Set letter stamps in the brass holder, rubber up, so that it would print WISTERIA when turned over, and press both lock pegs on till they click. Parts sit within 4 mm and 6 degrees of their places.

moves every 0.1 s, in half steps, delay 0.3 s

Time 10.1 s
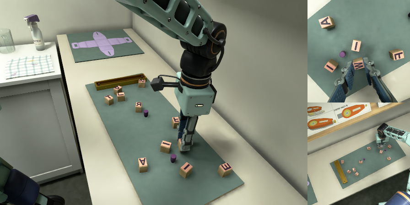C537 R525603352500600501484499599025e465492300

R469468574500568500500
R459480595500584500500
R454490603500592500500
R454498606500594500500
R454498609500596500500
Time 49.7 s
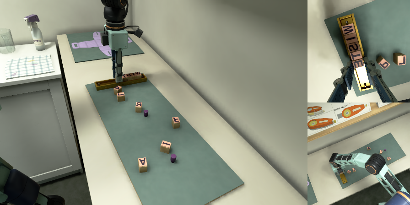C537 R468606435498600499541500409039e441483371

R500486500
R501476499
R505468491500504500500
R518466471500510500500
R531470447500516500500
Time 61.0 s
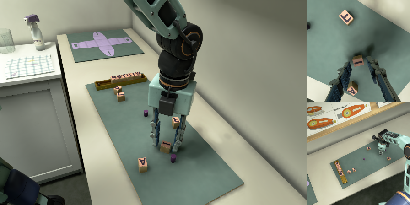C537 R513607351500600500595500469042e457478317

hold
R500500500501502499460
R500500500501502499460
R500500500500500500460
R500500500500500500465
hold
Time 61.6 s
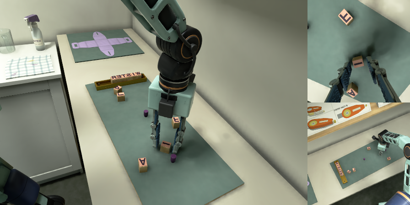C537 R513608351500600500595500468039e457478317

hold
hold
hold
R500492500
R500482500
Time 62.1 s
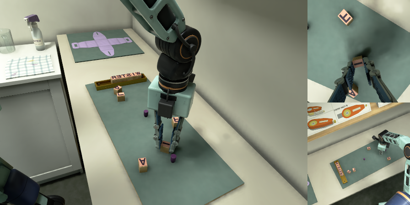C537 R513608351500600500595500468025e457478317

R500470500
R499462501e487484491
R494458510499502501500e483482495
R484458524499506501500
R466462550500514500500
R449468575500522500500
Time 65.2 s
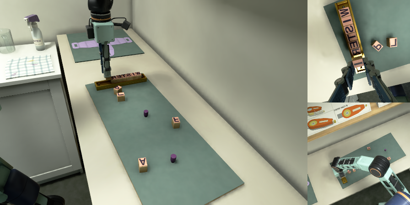C537 R459600431500600500541500409025e435475366

R503518503
R503512503
R503508500
hold
R500502500
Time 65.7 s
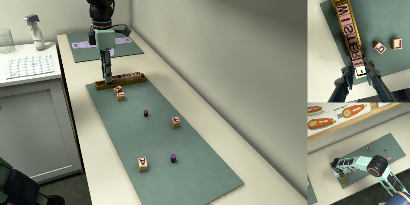C537 R459605431500600500541500409025e436477368

hold
hold
hold
R500500500500500500517
hold
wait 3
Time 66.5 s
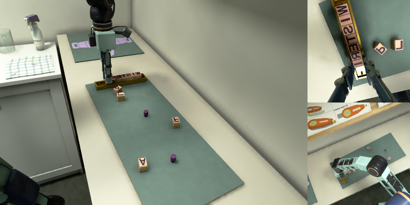C537 R459606431500600500541500409029e436478369

hold
R500496500
R500490500
R501480499
R504470493e502486480
R510466474500502500500
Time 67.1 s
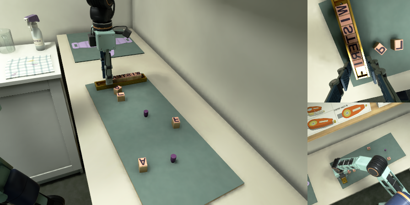C537 R459605431500600500541500409042e436477368

R521466449501504501500
R532470422499506501500
R541480403499506501500
R544490392500506500500
R547496384500508500500
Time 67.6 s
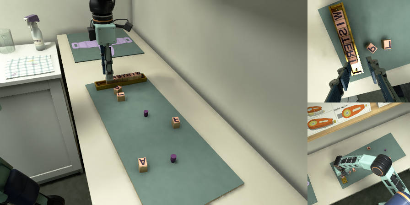C537 R463597423500600500539501408042e436470358

R548500382499508501500
R547500384499508501500
R547500387499508499500
R548500385499508499500
R548500385499508501500
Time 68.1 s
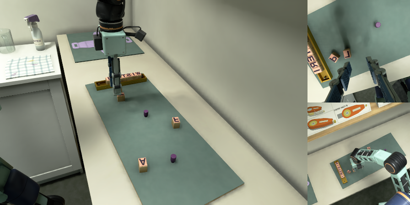C537 R475595393499600501533501405042e436463342

R548500382499508501500
R547502384499506499500
R547506387499506499500
R544514392499508499500
R539522404500508500500
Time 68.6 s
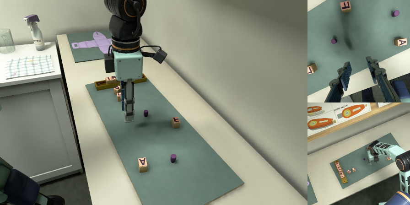C537 R488595362499600501526501403042e437461328

R531522429e523514465
R517514459499502499500e516510479
R507508483
R501502496
hold
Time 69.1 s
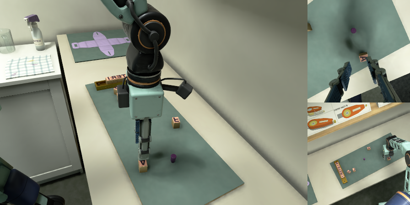C537 R498599339500600501520501402042e442464319

hold
R501506501
R501512501
R503520500
R501524499
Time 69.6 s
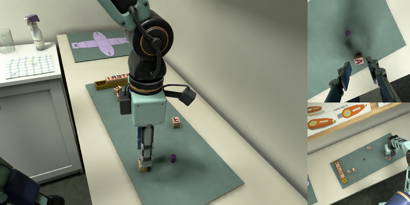C537 R499600336500600500520500402042e443465318

R500526500
R500524500
R500516500
R500510500
hold
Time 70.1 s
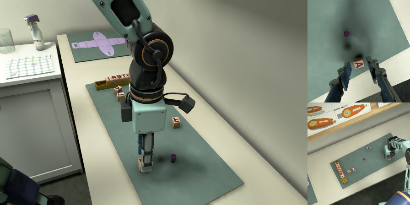C537 R499606336500600500520500402042e447468318

hold
R500500500500500500460
R500500500500500500460
R500500500500500500461
hold
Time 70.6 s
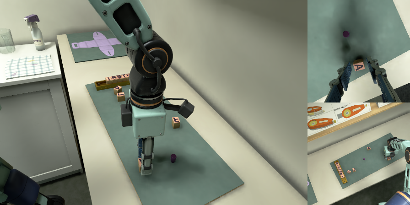C537 R499608336500600500520500402042e447468318

hold
hold
hold
hold
R500492500
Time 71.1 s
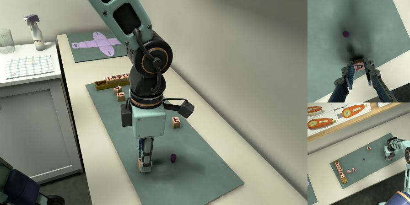C537 R499608336500600500520500402025e447468318

R500484500
R500472500
R499462501
R495456509500492500500
R490456518499480501500
R481460539499458501500
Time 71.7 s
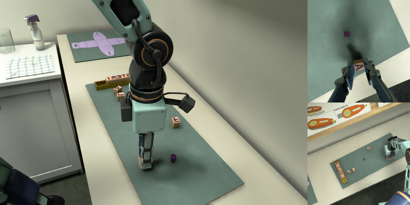C537 R499602336501600500520500402025e444465318

R471468560500438500500
R464482575500422500500
R461492583500414500500
R459498586499410501500
R457500588500410503500
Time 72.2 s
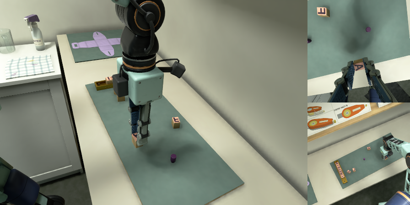C537 R493592349501600500561499421025e437461320

R457500588501410501500
R460500585501412501500
R459500586500410500500e518514513
R460502585500412500500
R461500583501412501500
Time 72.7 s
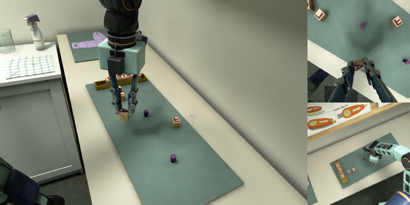C537 R481592372500600500600500494025e438462325

R460500585501412501500
R460500585501412501500
R457502588500410500500
R460500585500412500500
R459500586501410501500
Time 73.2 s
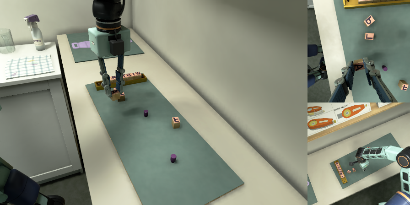C537 R470592395500600500571500571025e445468331

R460506585501412501500
R460512585500412500500
R464518575501422499500
R470522561503434500500
R480518541501456501500
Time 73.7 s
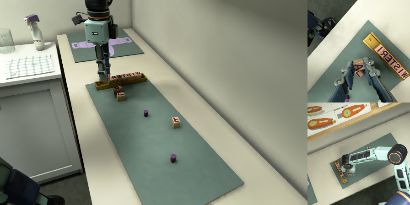C537 R460593416500600499502501600025e452476341

R490510520501478501500
R496504507
hold
R500500500500500500500
R500500500
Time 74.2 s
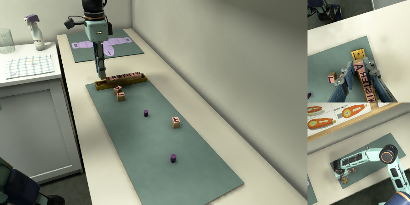C537 R454597429500600500459500591025e456485351

hold
R500504500500500497500
R500506503501500496500
R500510503
R500514500
R500522500
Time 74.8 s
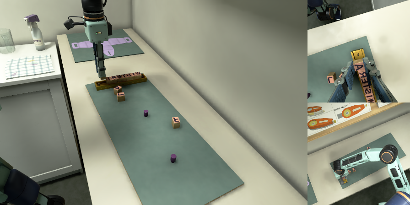C537 R454598429501600500459500591025e456485351

R500526500
R503522500
R503516500e510514501
R503510503e508510499
R501508501
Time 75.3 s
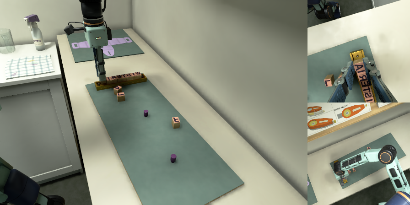C537 R454603429502600501459500591025e457487353

R501506501
hold
hold
R500500500
hold
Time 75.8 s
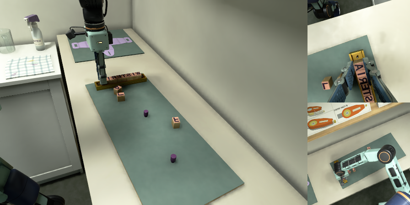C537 R454606429502600501459500591025e458489354

hold
R500500500500500500517
hold
hold
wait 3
R500496500
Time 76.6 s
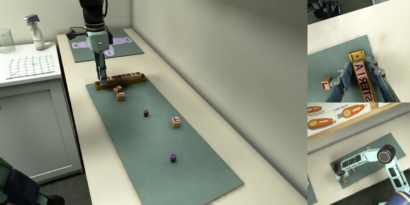C537 R455606429502600501459500591042e458489354

R500490500
R501480499
R505470494500502500500
R519466482500508500500
R539466462500514500500
R560470444500520503500
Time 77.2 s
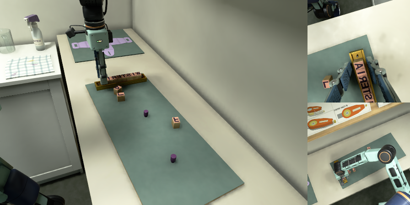C537 R455602429502600501459500591042e457487352

R578480427500526503500
R586492418499528501500
R591496415499530501500
R588502418499530501500
R590508417499530501500
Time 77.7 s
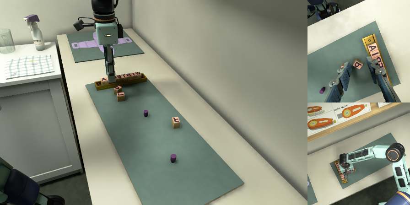C537 R467595418501600501473499596042e458482340

R582514423499528501500e515514452
R575520430500524500500e517518459
R555522450499518499500e514516475
R531514471499510499500
R512508487499504499500
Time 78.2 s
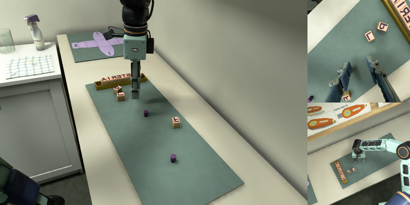C537 R493597393499600501503499600042e462483323

hold
hold
R500500503500500500500
hold
R500500500
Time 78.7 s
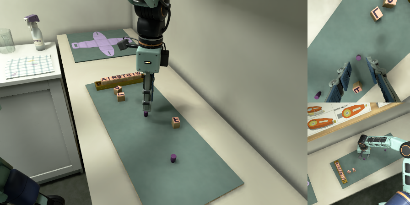C537 R500600387500600500510500599042e463485321

R500502500500500500490
R500508500
R503516500
R503524500
R501528501
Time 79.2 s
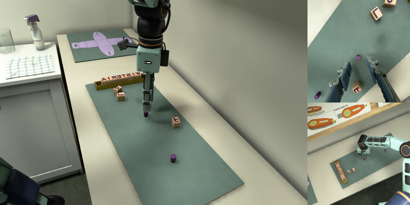C537 R500600387500600500510500599040e463485321

R499528501
R500522500
R500514500
R500506500
R500502500
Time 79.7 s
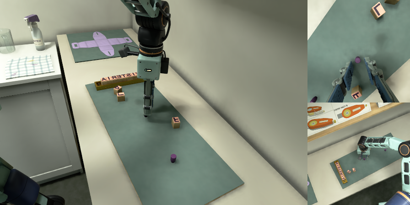C537 R500607387500600500510500599032e466489322

hold
R500500500500500500468
hold
hold
hold
hold
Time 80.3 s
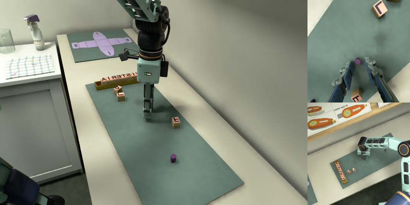C537 R500608387500600500510500599032e466489323

hold
hold
hold
R500492500
R500484500
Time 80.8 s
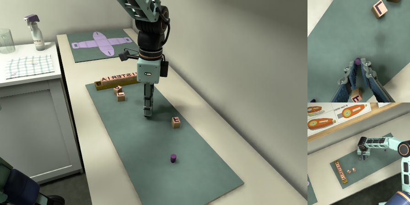C537 R500608387500600500510500599013e466489323

R500472500
R499462501
R499456510500498500500
R497456524500494500500
R495462551500488500500
R492468578500480500500
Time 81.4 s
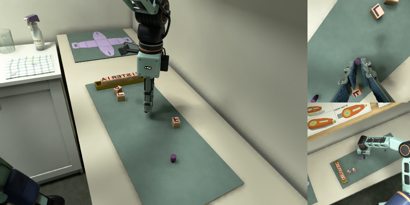C537 R500602388500600500510500599013e464486322

R490482598500474500500
R490492606500472500500
R489498613500472500500
R489502613501472499500
R489508613501472499500e502554585
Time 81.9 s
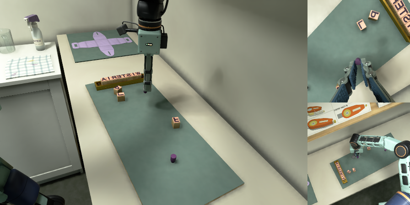C537 R498593406499600500493500600013e465489335

R488510607501474499500e498558584
R489518597501476499500
R492522581501478499500
R496518553501486499500
R498512530501494499500
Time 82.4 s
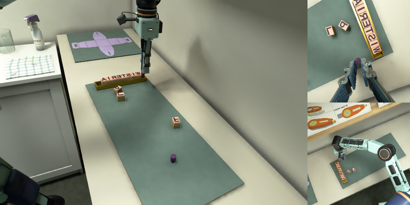C537 R494594436499600499468500595013e464504359

hold
R501502501
hold
R500500500
hold
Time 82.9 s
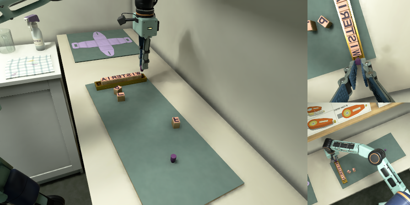C537 R493598447500600500460500591013e462509366

R500502500501498499500
R500508500
R501516499
R501520499
R500518500
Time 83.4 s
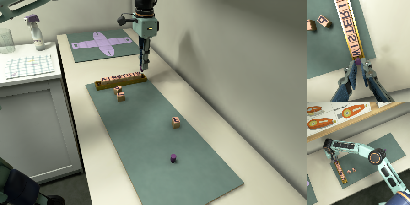C537 R493599447501600500459500591013e463509366

R500514500
R500510500
R500510500
R499510501
R499512501
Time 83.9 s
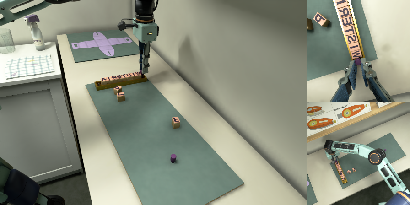C537 R494603446501600500459500591013e463511366

R500514500
R500518500
R500520500
R500520500
R500520500
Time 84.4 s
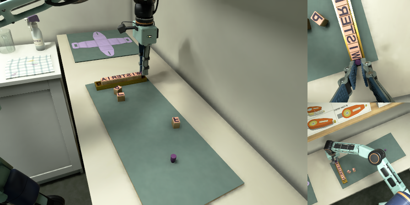C537 R494605446501600500459500591013e463512367

hold
R500514500
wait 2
R500508500
R500504500
R500500500
R500496500
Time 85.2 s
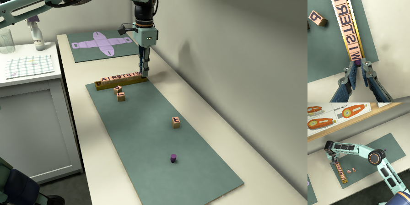C537 R493606446501600501459500591013e463513367

hold
hold
R500498500
R500500500501500501518
hold
hold
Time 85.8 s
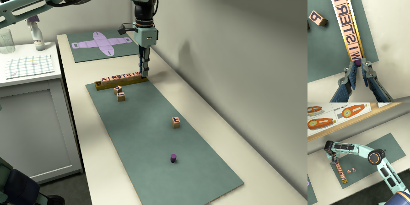C537 R493606446501600500459500591013e463513366

hold
R500500500
R500492500
R500484500
R500474497500502500500
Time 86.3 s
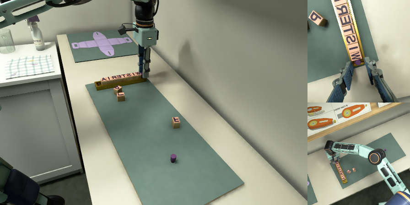C537 R493606446500600501459499591031e464513366

R502468489499508499510
R508464464497526500500
R515464438499544501500
R522472405501566501500e515440417
R527482382501582501500e510436404
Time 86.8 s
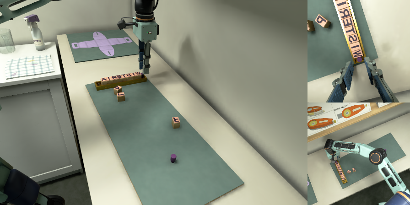C537 R494600445501600501463500593033e463509365

R528492372499590501500e500440409
R526498371499592501500
R526500371499594501500
R528500372499592501500
R530500369499594501500
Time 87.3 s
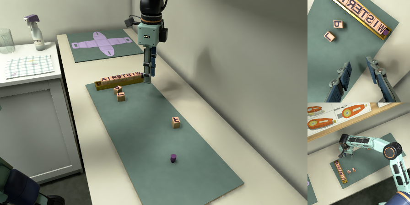C537 R501595412501600501541499591041e464490339

R529500371499592501500
R528500372499590501500
R528500372499592501500
R528504372499592501500
R528510372499590501500
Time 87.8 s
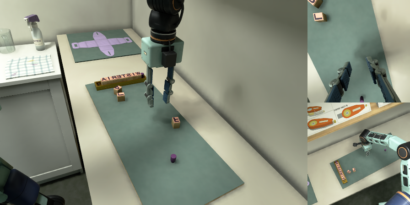C537 R509595377500600501596500526041e457478323

R524518385500582500500
R520522408500566500500
R512518438497544500500e503506481
R507510468497522500500
R502504489499508499500
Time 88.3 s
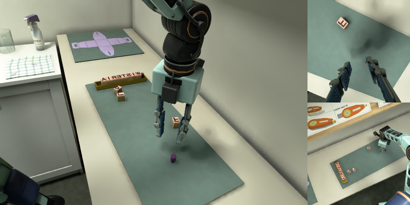C537 R515598348500600501589501455041e454474314

R501502499
hold
R500500500
R500500500499500501490
R500506500
R500512500
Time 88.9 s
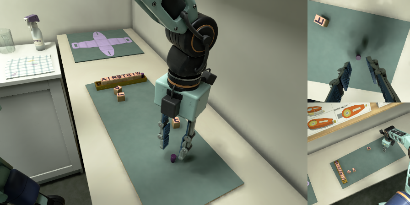C537 R517600341501600501581500441041e454475312

R501520499
R501526499
R501528501
R500526500
R500518500
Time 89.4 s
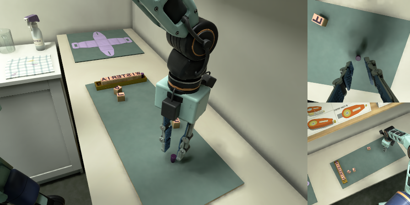C537 R517603341500600500581500442031e456477312

R500510500
R500504500
R500502500
R500502500500500500468
hold
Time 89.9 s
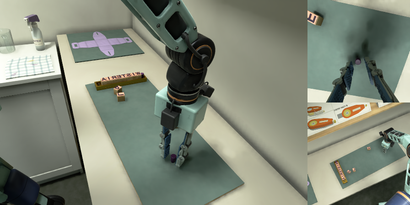C537 R517608341500600500581500441031e458479312

hold
hold
hold
hold
hold
